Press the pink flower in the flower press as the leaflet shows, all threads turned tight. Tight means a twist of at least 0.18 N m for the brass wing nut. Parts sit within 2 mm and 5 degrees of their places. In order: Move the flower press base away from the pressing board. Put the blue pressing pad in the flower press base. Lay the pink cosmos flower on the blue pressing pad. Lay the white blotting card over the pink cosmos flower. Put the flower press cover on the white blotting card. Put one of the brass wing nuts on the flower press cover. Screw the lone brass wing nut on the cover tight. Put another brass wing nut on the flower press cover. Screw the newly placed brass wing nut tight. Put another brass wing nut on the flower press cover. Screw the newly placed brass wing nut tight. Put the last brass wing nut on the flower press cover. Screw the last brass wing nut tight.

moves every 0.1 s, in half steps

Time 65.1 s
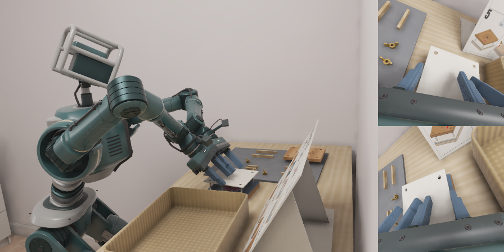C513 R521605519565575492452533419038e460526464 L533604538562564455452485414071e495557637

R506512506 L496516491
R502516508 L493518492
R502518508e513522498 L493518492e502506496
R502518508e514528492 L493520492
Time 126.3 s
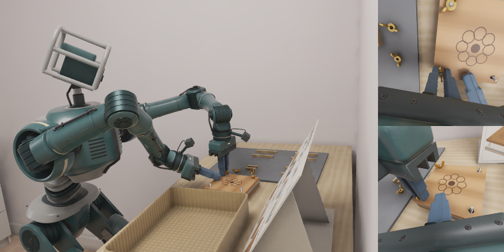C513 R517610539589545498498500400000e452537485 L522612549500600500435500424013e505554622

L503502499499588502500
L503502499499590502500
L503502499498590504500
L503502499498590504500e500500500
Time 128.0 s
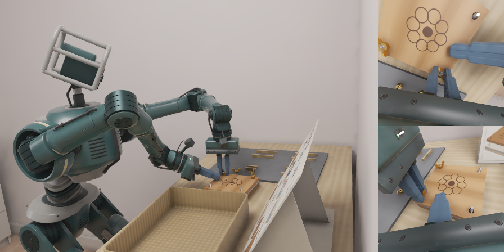C513 R517610539589545498498500400000e452537485 L522612549500600501404500528013e505556622

L503500499499530502500
L503500499499524502500
hold
hold
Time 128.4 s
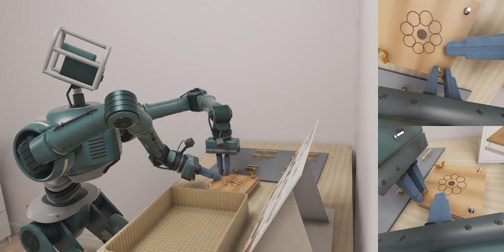C513 R517610539589545498498500400000e452537485 L522612549500600501408500540013e505557622

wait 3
L503498499
hold
hold
L503498499499502502515
hold
hold
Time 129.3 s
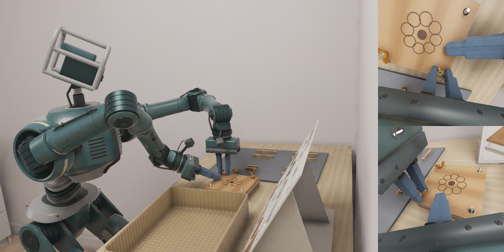C513 R517610539589545498498500400000e452537485 L522612549500600500408500540021e505557622

L502504501
hold
hold
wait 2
L503498499
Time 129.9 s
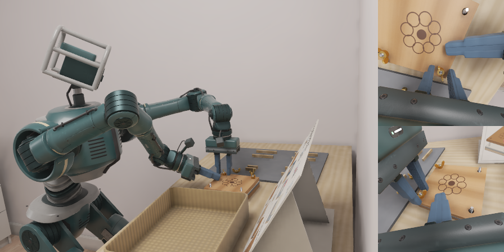C513 R517610539589545498498500400000e452537485 L522612550500600500409500540028e505557622

L503486499
L510472503500502500500
L522462510500508500500
L544464519500516500500
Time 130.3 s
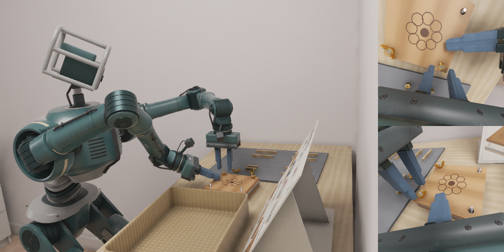C513 R517610539589545498498500400000e452537485 L523606550500600500410500543028e505555623

L570474534499528502500
L588492543499534502500
L595508547499538502500
L584524541497534501500
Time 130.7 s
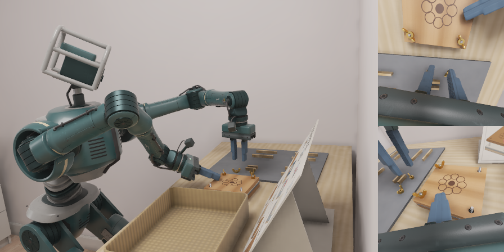C513 R517610539589545498498500400000e452537485 L540603559499600500421500562028e504555624

L562538529498524499500
L541540518500516500500
L522534510
L511522504500504500500
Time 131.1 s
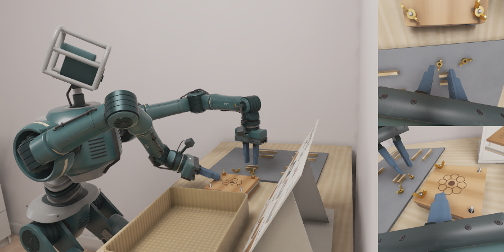C513 R517610539589545498498500400000e452537485 L549609563499600500430500572028e505559624

L506514501
hold
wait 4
L503504499
L503506499
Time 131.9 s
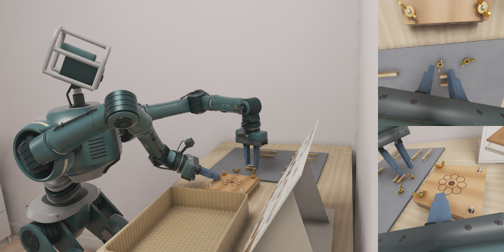C513 R517610539589545498498500400000e452537485 L549611564500600499431500572028e505559624

hold
hold
hold
L504508497e498492499
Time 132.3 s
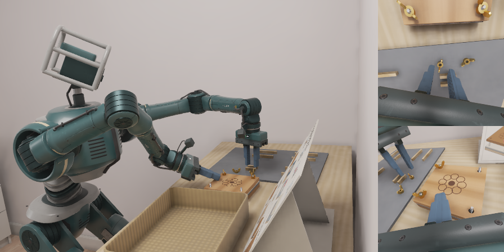C513 R517610539589545498498500400000e452537485 L549611564500600499431500572028e505560624

L504516497e499494497
L503524495502498501500e500504496
L503530495503498499494e503514495
L503532495
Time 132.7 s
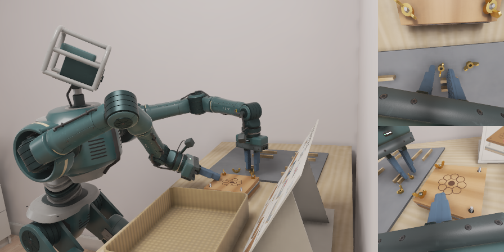C513 R517610539589545498498500400000e452537485 L549616563500600501430500572022e505560623

L503528499
L503518499
L503512499
hold
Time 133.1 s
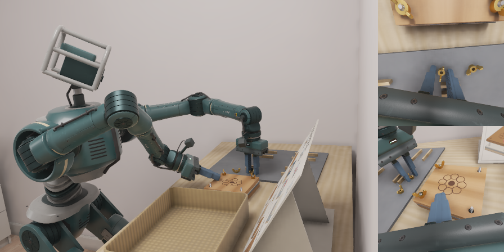C513 R517610539589545498498500400000e452537485 L549619563500600501430500572022e505562623

hold
L503504499499500502478
hold
hold
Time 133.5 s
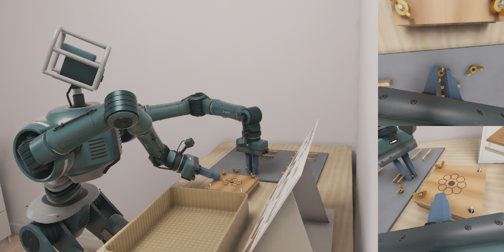C513 R517610539589545498498500400000e452537485 L549619563500600500430500572014e505562623

hold
L504502502
L504496502
L503488499
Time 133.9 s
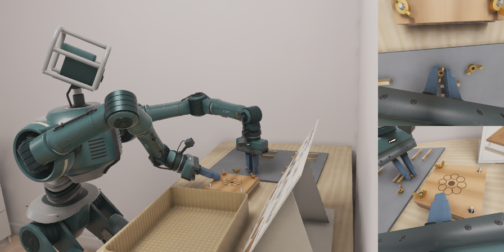C513 R517610539589545498498500400000e452537485 L549618563500600500430500572013e505562623

L504480497500500500500
L504478497
L503486499
hold
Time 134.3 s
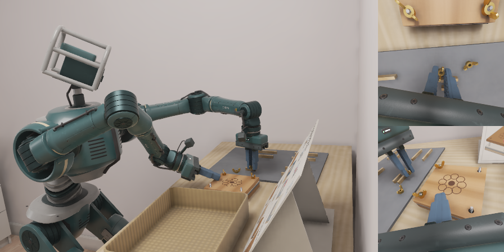C513 R517610539589545498498500400000e452537485 L549614563500600500430500572013e505560623

hold
hold
L501490494500496500500
L498476483500492500500
L492456464500482500500
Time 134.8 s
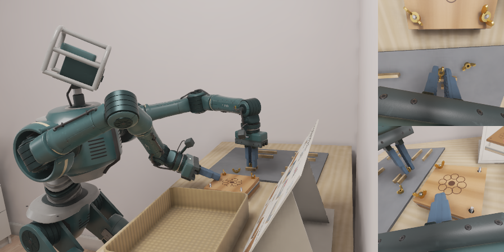C513 R517610539589545498498500400000e452537485 L549610560500600500427500568013e505559622

L486448447502472501500
L478454424502464501500
L470470409502456501500
L469486399500450500500
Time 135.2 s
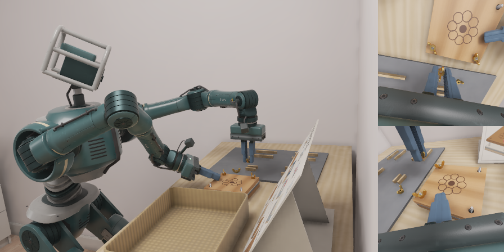C513 R517610539589545498498500400000e452537485 L543601544500600500411499545013e506554610

L468496396501448498500
L468506396501448498500
L468510400500450500500
L471516411500454500500
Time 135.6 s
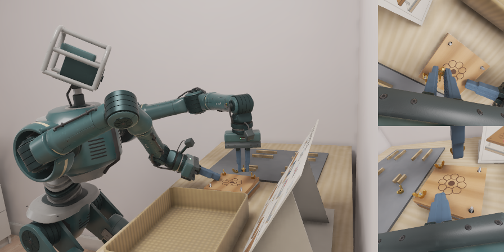C513 R517610539589545498498500400000e452537485 L535601523500600500400500509013e503553592

L479516429500464500500
L486516454500476500500
L494514474500486500500
L500510488
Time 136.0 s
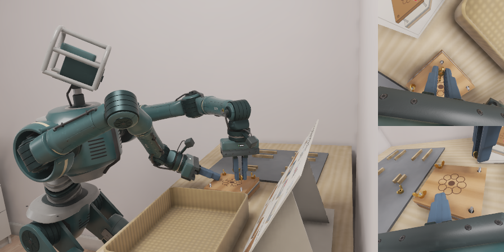C513 R517610539589545498498500400000e452537485 L531604514500600500400500493013e501554582

hold
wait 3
L504508497497500501500
L504514497
L505522496497498501500
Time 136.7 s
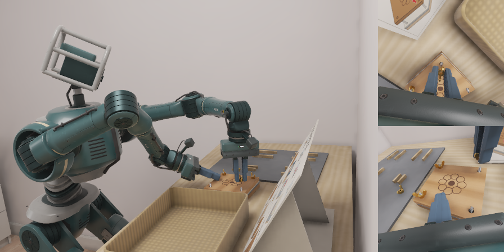C513 R517610539589545498498500400000e452537485 L532605513500600499400500493013e501555582

L504528493496500503500
L503526495
L503518499
L502514501
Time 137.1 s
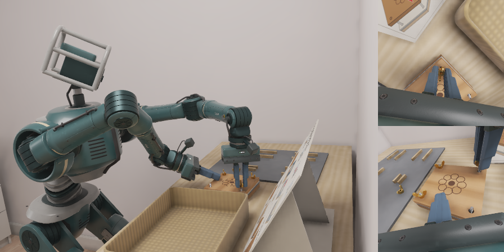C513 R517610539589545498498500400000e452537485 L532609513499600498400499493013e501558582

L502514501
L503514499
L504514500
L503512499
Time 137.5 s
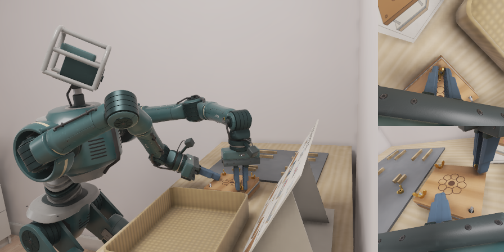C513 R517610539589545498498500400000e452537485 L532611513499600497400499493013e501559582

L504510500
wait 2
L504508500500498500521
L504506500
hold
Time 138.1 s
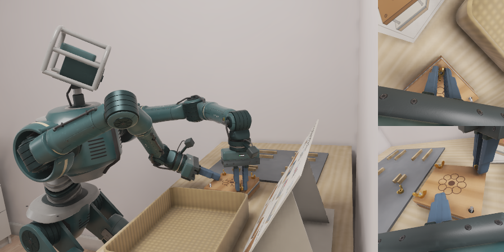C513 R516610539589545498498500400000e452537485 L532611513499600497400499493013e502559583

L504504500
L511496501
L517488502
L513490500
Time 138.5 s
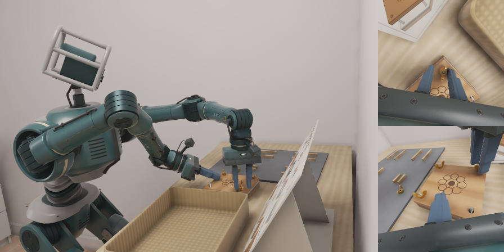C513 R517610539589545498498500400000e452537485 L533610513499600497400499493033e501558582

hold
hold
hold
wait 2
L503502520504498500500e504492518
